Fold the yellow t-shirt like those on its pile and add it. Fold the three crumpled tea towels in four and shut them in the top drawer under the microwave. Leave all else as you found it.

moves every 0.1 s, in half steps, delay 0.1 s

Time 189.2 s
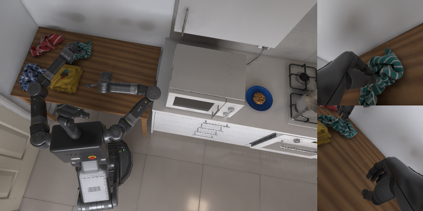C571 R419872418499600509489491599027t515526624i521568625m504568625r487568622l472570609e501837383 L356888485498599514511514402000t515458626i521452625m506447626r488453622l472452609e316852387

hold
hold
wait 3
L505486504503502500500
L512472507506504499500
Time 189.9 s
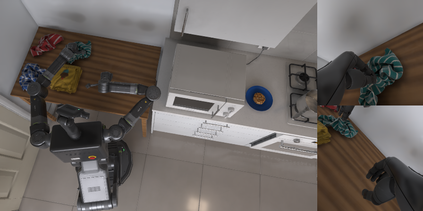C571 R419872418499600509489491599027t515526624i521568625m504568625r487568622l472570609e501837383 L356888485498599514511514402000t515458626i521452625m506447626r488453622l472452609e316852387

L519460509510506500500
L520456510512508501500
L521452513512508501500
L522450514512508501500
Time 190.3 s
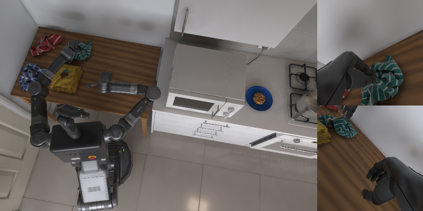C571 R419872418499600509489491599027t515526624i521568625m504568625r487568622l472570609e501837383 L359881487499598520507520402000t515458626i521452625m506447626r488453622l472452609e318850388

L525446510513508499500
L524440508513510499500
L524436505514510501500
L525436503516510499500e507474500
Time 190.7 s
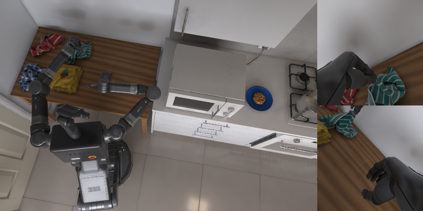C571 R419873419499600509489491599027t515526624i521568625m504568625r487568622l472570609e501837383 L364870491500596528501528404000t515458626i521452625m506447626r488453622l472452609e321846388

L523434499516510499500
L521432495517508500500
L520430493518506499500
L519430491518506499500
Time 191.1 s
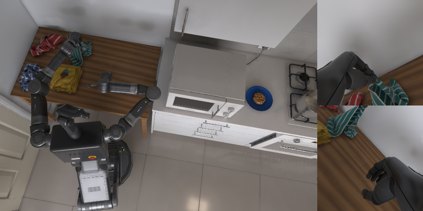C571 R419872419499600509489491599027t515526624i521568625m504568625r487568622l472570609e501838383 L370857492502592538494538408000t515458626i521452625m506447626r488453622l472452609e322841388

L520430490518504499500
L518428489518504496500
L518430489518504496500
L515432489517504497500e499476494
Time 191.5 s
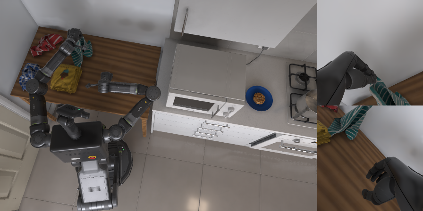C571 R419872419499600509489491599027t515526624i521568625m504568625r487568622l472570609e501838383 L374842491505587550492550414000t515458626i521452625m506447626r488453622l472452609e321837387

L515434486517504500500e499474494
L512434484516504499500e496476492
L512440484515504496500
L509442484515502496500
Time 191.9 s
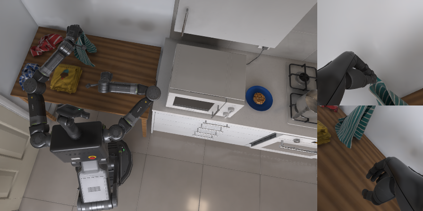C571 R419872419499600509489491599027t515526624i521568625m504568625r487568622l472570609e501837383 L378829489507580559490560421000t515458626i521452625m506447626r488453622l472452609e320832386

L507448483514502498500
L506450482513502499500
L505454484510502500500
L505462484510502500500
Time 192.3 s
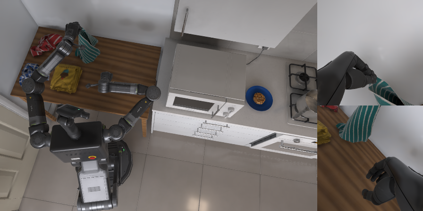C571 R419873419499600509489491599027t515526624i521568625m504568625r487568622l472570609e501837383 L380818486510574567490568427000t515458626i522452625m506447626r488453622l472452609e319830385

L503478490
hold
hold
hold
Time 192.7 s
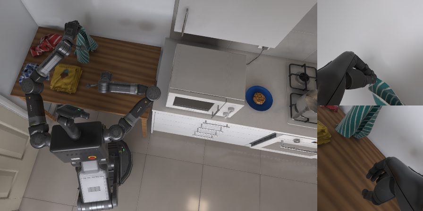C571 R419872418499600509489491599027t515526624i521568625m504568625r487568622l472570609e501837383 L381813485510571570489571430000t515458626i522452625m506447626r488453622l472452609e319828385

hold
hold
hold
hold
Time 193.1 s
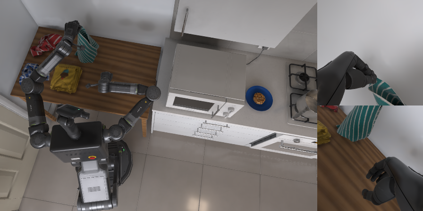C571 R419872419499600509489491599027t515526624i521568625m504568625r487568622l472570609e501837383 L381813485510571570489571430000t515458626i522452625m506447626r488453622l472452609e319828385

hold
hold
hold
hold
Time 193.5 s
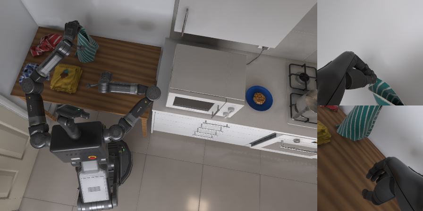C571 R419872419499600509489491599027t515526624i521568625m504568625r487568622l472570609e501837383 L381813485510571570489571430000t515458626i522452625m506447626r488453622l472452609e319828385

hold
B497501494
B488505480
L498496493 B477510462
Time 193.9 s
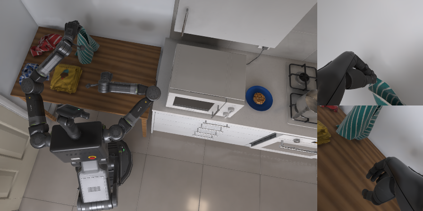C571 R419873418499600509490491599027t515526624i521568625m504568625r487568622l472570609e501837382 L382813485511571570489571430000t515458626i522452625m506447626r488453622l472452609e319828385

B467515447
B462517438
B461518437
B465516444
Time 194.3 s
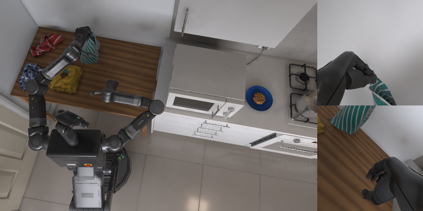C571 R431872401500600509503491600027t515526624i521568625m504568625r487568622l472570609e507837354 L403813471520571568479571432000t515458626i522452625m506447626r488453622l472452609e327828382

B473512456
B485506475
hold
hold
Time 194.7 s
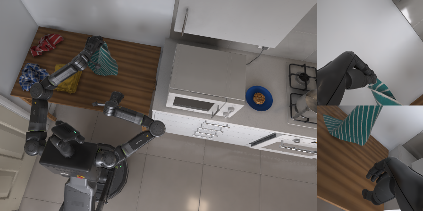C571 R440872383501600509516490598027t515526624i521568625m504568625r487568622l472570609e509837327 L420813456529571565471571436000t515458626i522452625m506447626r488453622l472452609e335829378

hold
hold
hold
hold
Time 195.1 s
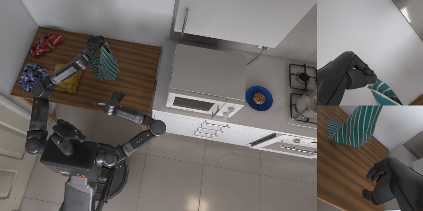C571 R440873384501600509516491598027t515526624i521568625m504568625r487568622l472570609e509837327 L421814458528571564471570435000t515458626i522452625m506447626r488453622l472452609e335829378

hold
hold
hold
hold
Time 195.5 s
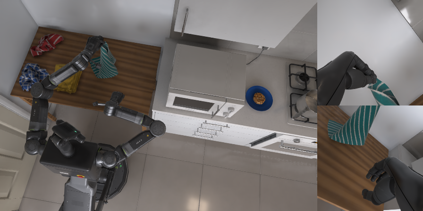C571 R440872384501600509516491598027t515526624i521568625m504568625r487568622l472570609e509837327 L421813457529571565471571435000t515458626i522452625m506447626r488453622l472452609e335828378

hold
hold
hold
hold
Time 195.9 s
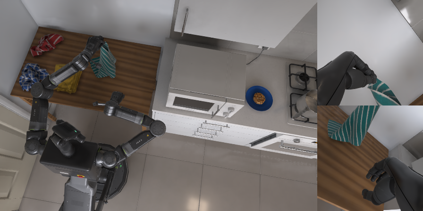C571 R440872384501600509516491598027t515526624i521568625m504568625r487568622l472570609e509837327 L421813457529571565471571435000t515458626i522452625m506447626r488453622l472452609e335828378

hold
Rt500499500i500501500m500501500r500501500l500501500 L495496496
R500494500506494502500t500494500i500506500m500506500r500506500l500506500 L491486489503500500500
R502492501512488501500t500488500i500512500m500512500r500512500l501510500 L486474482504498498500
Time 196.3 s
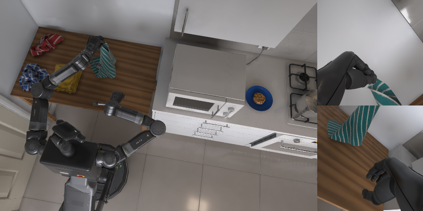C571 R440873384501600509516491598027t515526624i521568625m504568625r487569622l472570609e509837327 L421813457529571565471571435000t515458626i522452625m506447626r488453622l472452609e334828378

R503490502518482503500t500486500i500513500m500513500r500512500l501511500 L480464476507498498500
R504488505519478504500i500509500r500509500 L477460471508498496500
R505488506521476505500l500505500 L474456468508496496500
R504488508522476507500l499503500 L474454468508496496500
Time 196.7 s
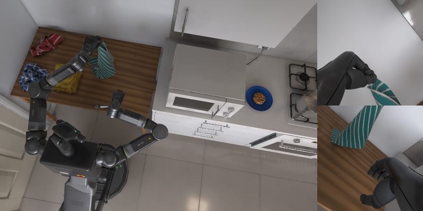C571 R441871385498598520505481598054t515512624i521581625m504582625r487581622l473582609e513840321 L418807453529567568473574438000t515458626i522452625m506447626r488453622l472452609e330827378

R505488506524474508500 L473450466510496497500
R507486508525472506500 L471448462511498495500
R509486509525472506500 L469446460511498495500e474476491
R509488509527470507500 L468446462511496495500
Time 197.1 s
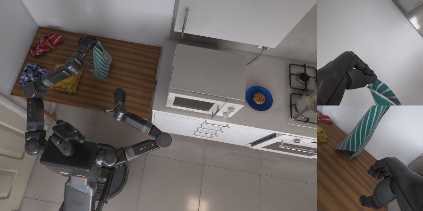C571 R442868388488593534488464593057t515510624i521582625m504583625r487583622l472585609e519845309 L412797447529562573477579443000t515458626i522452625m506447626r488453622l472452609e326824377

R507486510527470507500 L468446462511496495500
R507486510527472507500 L471448462511496495500
R506488509525472506500 L472448464510496497500
R507490508524474505500 L473450466510498497500
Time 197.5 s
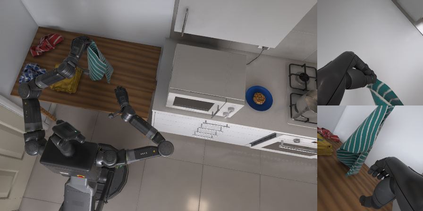C571 R444866390476585547472447580057t515510624i521583625m504583625r487583622l472585609e522849298 L407786439529555578481583448000t515458626i522452625m506447626r488453622l472452609e320820374

R504490508522476507500 L474454468508498496500
R504490508520478507500 L474458471508496496500
R504490505518480506500 L479464475507498498500e485484489
R505490506515484503500 L484470478507498498500
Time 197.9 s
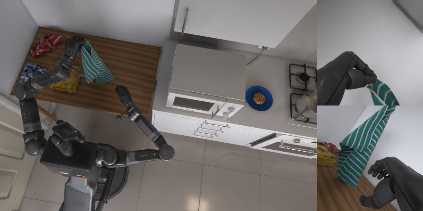C571 R445864393464576554461434565057t515510624i521583625m504583625r487583622l472585609e523851292 L402777433528549582484587453000t515458626i522452625m506447626r488453622l472452609e317817373

R502492504509492501500 L488482486
L495492494
hold
hold
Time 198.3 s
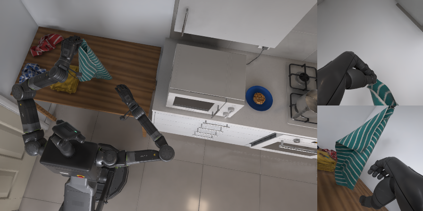C571 R446863394458571557458429557057t515510624i521583625m504583625r487583622l472585609e523850291 L400773431528547584485588456000t515458626i522452625m506447626r488453622l472452609e316815371

hold
hold
R497498498
R495498496
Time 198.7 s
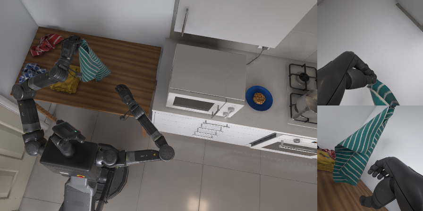C571 R445863394458571557458430557057t515510624i521583625m504583625r487583622l472585609e523850291 L400773431528547584485588456000t515458626i522452625m506447626r488453622l472452609e316815371

hold
R497498498
hold
hold
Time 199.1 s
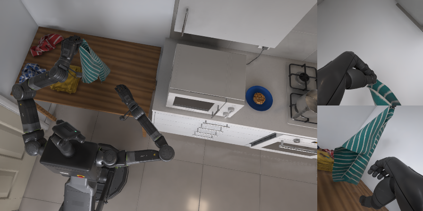C571 R445863393458571557458430557057t515510624i521583625m504583625r487583622l472585609e523850291 L400773431528547584485588456000t515458626i522452625m506447626r488453622l472452609e316815371

hold
hold
hold
hold
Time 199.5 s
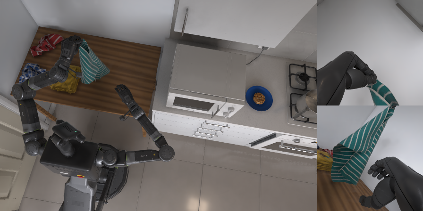C571 R445863394458571557458430557057t515510624i521583625m504583625r487583622l472585609e523850291 L400773431528547584485588456000t515458626i522452625m506447626r488453622l472452609e316815371

hold
hold
hold
hold
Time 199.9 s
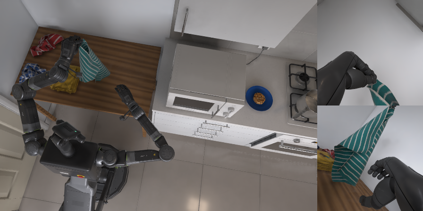C571 R445863394458571557458430557057t515510624i521583625m504583625r487583622l472585609e523850291 L400773431528547584485588456000t515458626i522452625m506447626r488453622l472452609e316815371

hold
hold
hold
hold
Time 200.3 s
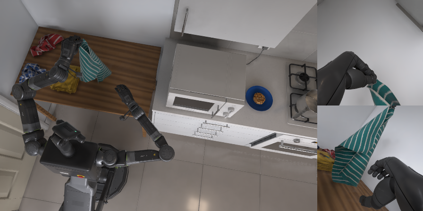C571 R445863394458571557458430557057t515510624i521583625m504583625r487583622l472585609e523850291 L400773431528547584485588456000t515458626i522452625m506447626r488453622l472452609e316815371

hold
hold
hold
hold
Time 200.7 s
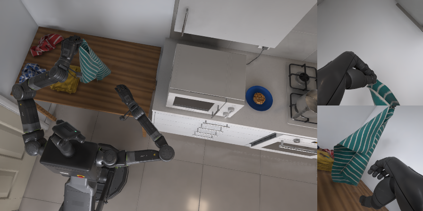C571 R445863394458571557458430557057t515510624i521583625m504583625r487583622l472585609e523850291 L400773431528547584485588456000t515458626i522452625m506447626r488453622l472452609e316815371

hold
hold
hold
hold
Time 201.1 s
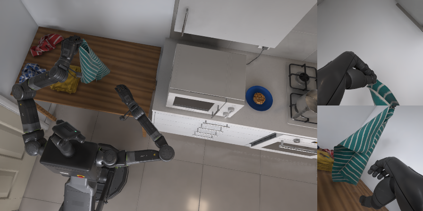C571 R445863394458571557458430557057t515510624i521583625m504583625r487583622l472585609e523850291 L400773431528547584485588456000t515458626i522452625m506447626r488453622l472452609e316815371

hold
hold
hold
hold
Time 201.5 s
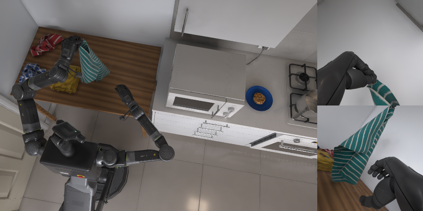C571 R445863394458571557458430557057t515510624i521583625m504583625r487583622l472585609e523850291 L400773431528547584485588456000t515458626i522452625m506447626r488453622l472452609e316815371

hold
hold
hold
hold
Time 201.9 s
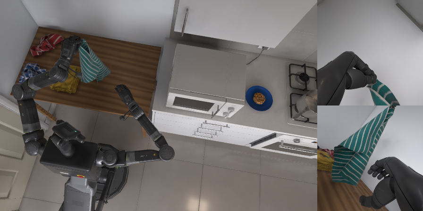C571 R445863394458571557458430557057t515510624i521583625m504583625r487583622l472585609e523850291 L400773431528547584485588456000t515458626i522452625m506447626r488453622l472452609e316815371

hold
hold
hold
hold
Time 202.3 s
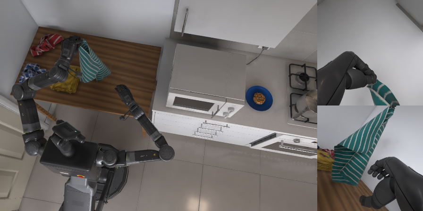C571 R445863394458571557458430557057t515510624i521583625m504583625r487583622l472585609e523850291 L400773431528547584485588456000t515458626i522452625m506447626r488453622l472452609e316815371

hold
hold
hold
hold
hold
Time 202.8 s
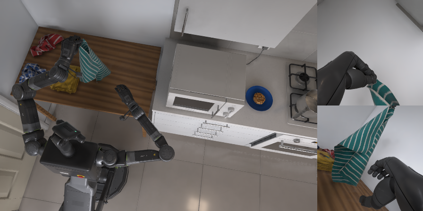C571 R445863394458571557458430557057t515510624i521583625m504583625r487583622l472585609e523850291 L400773431528547584485588456000t515458626i522452625m506447626r488453622l472452609e316815371

hold
hold
hold
hold
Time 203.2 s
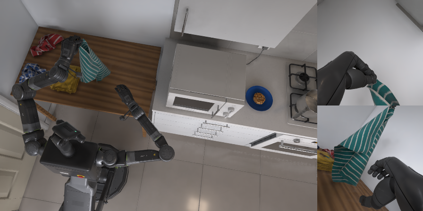C571 R445863394458571557458430557057t515510624i521583625m504583625r487583622l472585609e523850291 L400773431528547584485588456000t515458626i522452625m506447626r488453622l472452609e316815371

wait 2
L496496495500494500500
L496494495503486500500
L496492492503482500500
L495494494503478500500
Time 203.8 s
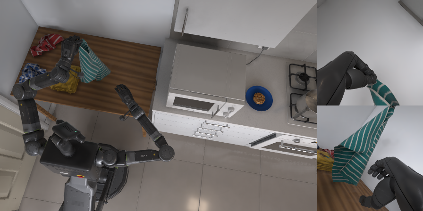C571 R445863394458571557458430557057t515510624i521583625m504583625r487583622l472585609e523850291 L400772430523546586488589456000t515457626i522452625m506447626r488453622l472452609e317814371

L495494494502476501500
L495492494503474500500
L496490492504472501500
L496492492504470501500
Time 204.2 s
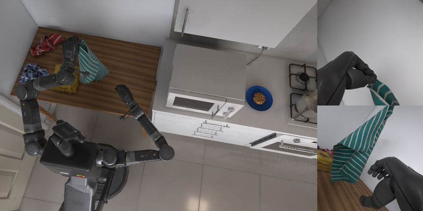C571 R445863394458571557458430557057t515510624i521583625m504583625r487583622l472585609e523850291 L398771430508544589496590456000t515457626i522452625m506446626r488453622l472452609e323811370

L496490492504470501500e542472486
L493490492503468500500
L493490492503468500500
L495492494504468501500
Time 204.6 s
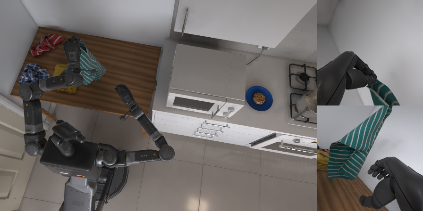C571 R445863394458571557458430557057t515510624i521583625m504583625r487583622l472585609e523850291 L397770428488542590505591458000t515457626i522452625m506446626r488453622l472452609e331806368

L495492494504470501500
L495492494504470501500
L495490494503470500500
L495490494502472501500
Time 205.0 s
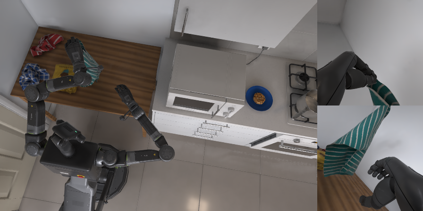C571 R445863394458571557458430557057t515510624i521583625m504583625r487583622l472585609e523850291 L396769428468540586513592462000t515457626i522451625m506446626r488453622l472452609e340803365

L495492494503476502500e541480478
L495494496504478501500e535480476
L494492495503480500500
L495494496501484498500
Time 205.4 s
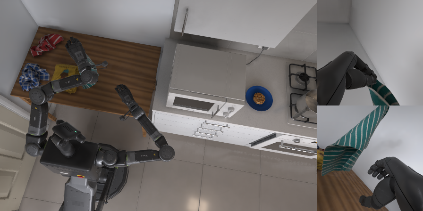C571 R445863394458571557458430557057t515510624i521583625m504583625r487583622l472585609e523850291 L395767427454538580519593467000t515457626i522451625m506446626r488453622l472452609e349800361

L495496496500490500500
hold
hold
L497498498
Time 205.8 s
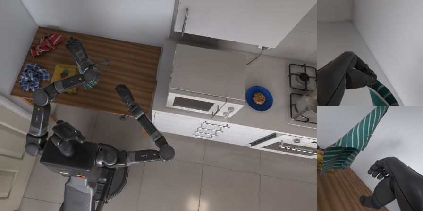C571 R445863394458571557458430557057t515510624i521583625m504583625r487583622l472585609e523850291 L395767426449538577521593468000t515457626i522451625m506446627r488453622l472452609e353800360

hold
hold
hold
hold
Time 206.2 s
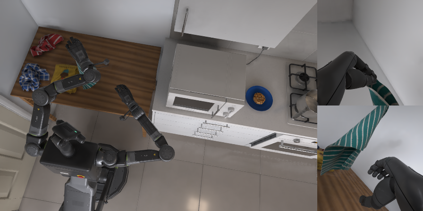C571 R445863394458571557458430557057t515510624i521583625m504583625r487583622l472585609e523850291 L395767426449538577521593468000t515457626i522451625m506446627r488453622l472452609e353800360

hold
hold
hold
hold
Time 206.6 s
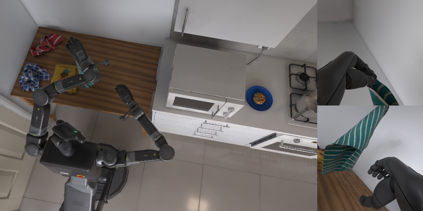C571 R445863394458571557458430557057t515510624i521583625m504583625r487583622l472585609e523850291 L395767427449538577521593468000t515457626i522451625m506446627r488453622l472452609e353800360

hold
hold
hold
hold
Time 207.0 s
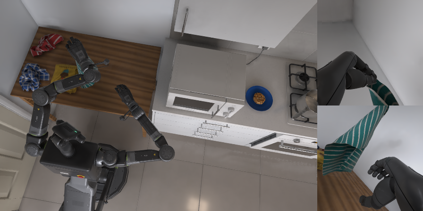C571 R445863394458571557458430557057t515510624i521583625m504583625r487583622l472585609e523850291 L395767427449538577521593468000t515457626i522451625m506446627r488453622l472452609e353800360

hold
hold
hold
hold
